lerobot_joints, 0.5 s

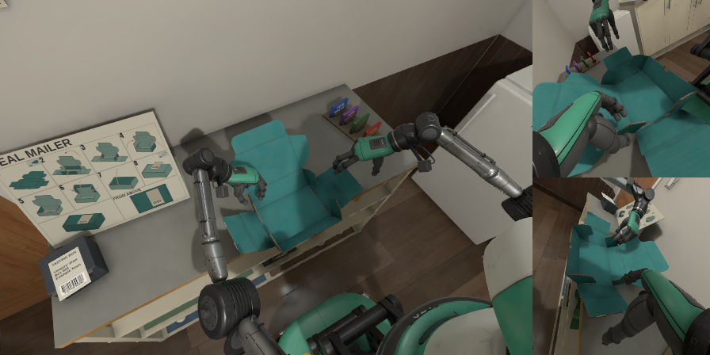R joints 37 54 -23 114 81 -72 -24, 482 -180 929, 6 8 -100, 51 86 10, 96, tips 15 -12 123, 23 106 124, 6 107 125, -10 40 66, -21 39 60. L joints 67 19 -34 53 80 -101 -63, 565 130 881, -23 -1 -97, 0 100 -1, 31, tips 15 -24 124, 24 -70 126, 6 -69 125, -10 -40 66, -22 -39 60. Torso joints 232. Base. Camera 222 260 1578, 47 -25 -85, -46 -89 0
{"right_j1.pos": 37.3, "right_j2.pos": 54.2, "right_j3.pos": -23.3, "right_j4.pos": 113.8, "right_j5.pos": 81.3, "right_j6.pos": -71.7, "right_j7.pos": -23.7, "right_grip.pos": 100, "right_thumb_x.pos": 15.2, "right_thumb_y.pos": -12.3, "right_thumb_z.pos": 122.6, "right_index_x.pos": 23.4, "right_index_y.pos": 105.5, "right_index_z.pos": 123.9, "right_middle_x.pos": 6.5, "right_middle_y.pos": 106.8, "right_middle_z.pos": 125.0, "right_ring_x.pos": -9.6, "right_ring_y.pos": 39.7, "right_ring_z.pos": 65.9, "right_little_x.pos": -21.4, "right_little_y.pos": 39.0, "right_little_z.pos": 59.7, "left_j1.pos": 66.7, "left_j2.pos": 18.5, "left_j3.pos": -34.3, "left_j4.pos": 53.3, "left_j5.pos": 79.6, "left_j6.pos": -100.5, "left_j7.pos": -63.4, "left_grip.pos": 32, "left_thumb_x.pos": 14.9, "left_thumb_y.pos": -24.1, "left_thumb_z.pos": 124.4, "left_index_x.pos": 23.5, "left_index_y.pos": -69.8, "left_index_z.pos": 125.8, "left_middle_x.pos": 5.9, "left_middle_y.pos": -69.4, "left_middle_z.pos": 125.3, "left_ring_x.pos": -9.8, "left_ring_y.pos": -40.2, "left_ring_z.pos": 66.0, "left_little_x.pos": -21.5, "left_little_y.pos": -39.4, "left_little_z.pos": 59.8, "t1.pos": 232.2, "forward.pos": 0.0, "left.pos": 0.0, "turn_left.pos": 0.0}

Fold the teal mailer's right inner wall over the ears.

{"right_j1.pos": 32.7, "right_j2.pos": 59.2, "right_j3.pos": -19.4, "right_j4.pos": 113.7, "right_j5.pos": 82.9, "right_j6.pos": -66.7, "right_j7.pos": -23.0, "right_grip.pos": 100, "right_thumb_x.pos": 15.3, "right_thumb_y.pos": -12.4, "right_thumb_z.pos": 122.6, "right_index_x.pos": 23.4, "right_index_y.pos": 105.7, "right_index_z.pos": 123.9, "right_middle_x.pos": 6.5, "right_middle_y.pos": 107.6, "right_middle_z.pos": 124.5, "right_ring_x.pos": -9.6, "right_ring_y.pos": 39.7, "right_ring_z.pos": 66.0, "right_little_x.pos": -21.2, "right_little_y.pos": 38.9, "right_little_z.pos": 58.9, "left_j1.pos": 66.3, "left_j2.pos": 18.3, "left_j3.pos": -34.5, "left_j4.pos": 52.2, "left_j5.pos": 79.2, "left_j6.pos": -99.8, "left_j7.pos": -64.5, "left_grip.pos": 17, "left_thumb_x.pos": 14.9, "left_thumb_y.pos": -31.0, "left_thumb_z.pos": 124.4, "left_index_x.pos": 23.6, "left_index_y.pos": -59.7, "left_index_z.pos": 124.9, "left_middle_x.pos": 5.9, "left_middle_y.pos": -62.3, "left_middle_z.pos": 125.4, "left_ring_x.pos": -10.6, "left_ring_y.pos": -40.2, "left_ring_z.pos": 66.1, "left_little_x.pos": -21.1, "left_little_y.pos": -39.7, "left_little_z.pos": 59.8, "t1.pos": 231.3, "forward.pos": 0.0, "left.pos": 0.1, "turn_left.pos": 0.0}
